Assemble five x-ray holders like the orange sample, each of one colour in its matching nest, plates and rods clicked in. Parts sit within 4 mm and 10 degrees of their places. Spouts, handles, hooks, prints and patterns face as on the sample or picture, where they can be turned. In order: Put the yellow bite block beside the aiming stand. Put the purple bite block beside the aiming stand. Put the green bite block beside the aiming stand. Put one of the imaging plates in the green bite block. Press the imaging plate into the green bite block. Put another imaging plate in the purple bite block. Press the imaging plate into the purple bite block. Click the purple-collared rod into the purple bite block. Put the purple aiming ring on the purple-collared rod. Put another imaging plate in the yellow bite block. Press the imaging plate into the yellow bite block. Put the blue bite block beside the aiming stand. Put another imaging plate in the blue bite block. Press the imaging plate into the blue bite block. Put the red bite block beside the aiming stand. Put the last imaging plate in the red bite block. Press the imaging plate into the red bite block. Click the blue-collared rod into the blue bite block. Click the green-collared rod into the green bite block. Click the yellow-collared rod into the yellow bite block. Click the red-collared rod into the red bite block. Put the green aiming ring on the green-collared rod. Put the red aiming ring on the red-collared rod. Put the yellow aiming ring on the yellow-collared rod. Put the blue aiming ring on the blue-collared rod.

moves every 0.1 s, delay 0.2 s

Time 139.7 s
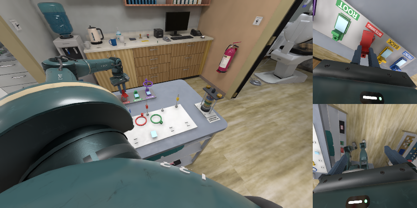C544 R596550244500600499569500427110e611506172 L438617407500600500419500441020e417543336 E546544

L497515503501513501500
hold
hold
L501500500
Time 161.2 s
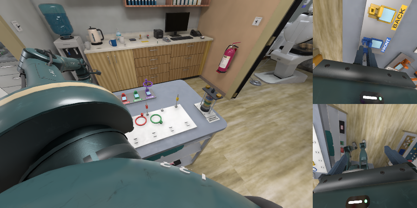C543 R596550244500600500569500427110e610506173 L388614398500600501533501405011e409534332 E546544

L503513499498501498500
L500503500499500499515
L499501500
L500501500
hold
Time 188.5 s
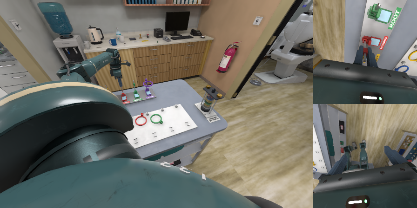C544 R596549244500600499569500427110e611506172 L434607414500600500533500406012e423550340 E546544

L498505500
L500504500
L501505500
L500506500
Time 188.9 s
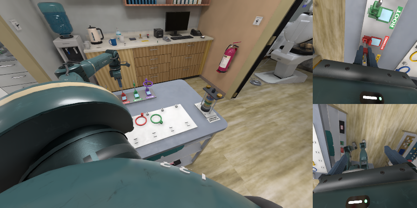C544 R596549244500600499569500427110e611506172 L433608414501600501533500406012e422549339 E546544

L500506500
L500506500
L500506500
L500506500
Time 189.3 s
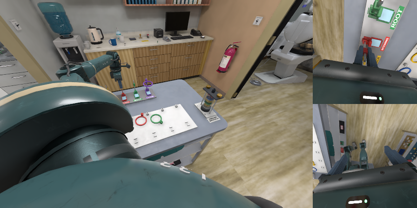C544 R596549244500600499569500427110e611506172 L434611414501600501533500406012e422550339 E546544

hold
hold
hold
L500504499
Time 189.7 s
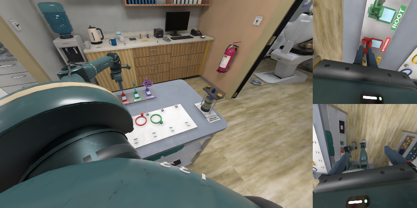C544 R596549244500600499569500427110e611506172 L434613414501600501533500406012e423551339 E546544

L501508499499500500500e502501500
L502511498e503502503
L502517497498501500500
L503522496497501500500
L503525496496501501500
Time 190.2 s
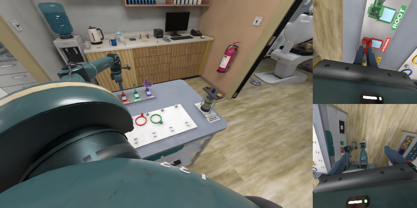C543 R596550244500600500569500427110e610506172 L433613414501600501533501406012e423551340 E546544

L503526496
L503525495496501500500
L503525496
hold
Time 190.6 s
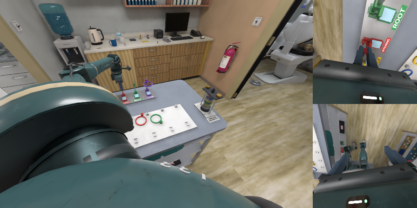C543 R596550245500600500569500427110e610506173 L433614415500600501533501406012e423551341 E546544

hold
L501511498498500500500
L500501500499500499515
L500499501
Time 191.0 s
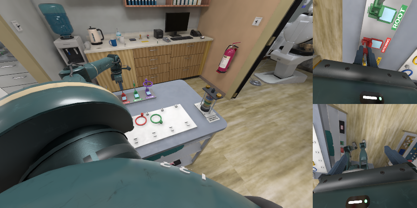C543 R596550244500600500569500427110e610506173 L433614415500600501533501406012e423551341 E546544

L500495501
hold
hold
hold
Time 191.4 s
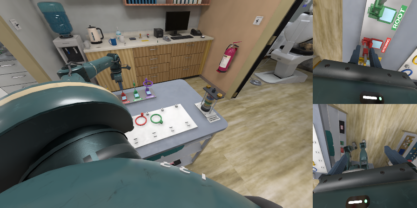C544 R596549244500600499569500427110e610506172 L434613414501600500533500406027e423550340 E546544

hold
hold
L500489500
L500475500
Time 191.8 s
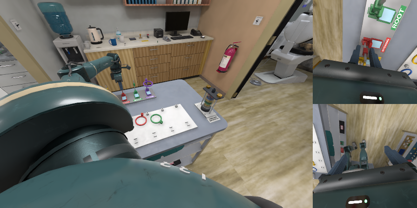C544 R596549244500600499569500427110e610506172 L434613414501600500533500406027e423550340 E546544

L500458500
L503451498500501500500
L517463486500505500500
L533484471500509500500
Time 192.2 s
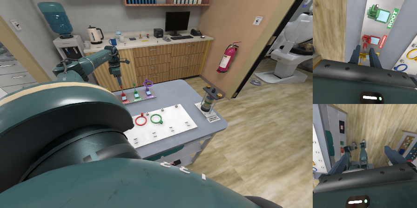C544 R596549244500600499569500427110e611506172 L434600413501600500533500406027e421547339 E546544

L541502461499515500500
L544511458499519500500
L545516459499521499500
L545518459499521499500
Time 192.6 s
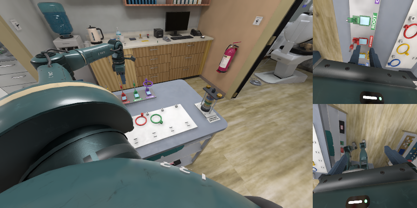C544 R596549244500600499569500427110e611506172 L448594401500600501517501401027e414538335 E546544

L544518459499521499500
L545519459499522499500
L545518460499522499500
L544518461500521499500
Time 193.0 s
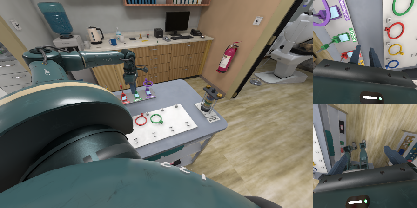C544 R596549244500600499569500427110e611506172 L466601384500600500485500401027e413535333 E546544

L543517461500521500500
L543518461500521500500
L544519461499521500500
L542520462499521500500e526533511
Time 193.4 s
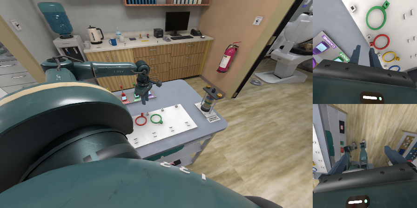C544 R596549244500600499569500427110e611506172 L487610366500600500452500413027e419547338 E546544

L539522465500518499500e527532508
L534523470500514499500e526530505
L522523479500508500500
L512519490
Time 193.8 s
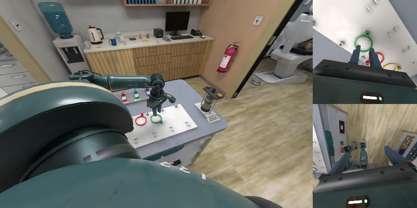C544 R596549244500600499569500427110e610506172 L502618352500600500432500427027e427557341 E546544

L504511496
L501504499
hold
hold
